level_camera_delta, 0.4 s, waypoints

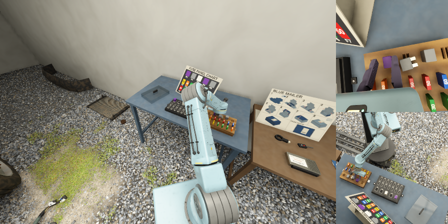R 416 629 686, 35 73 60, 86 0 -50, 32. Base. Head -12 43. Camera 714, 0 68 73, 100 0 0

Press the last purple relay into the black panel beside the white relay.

R500502500 B500500500 E501500
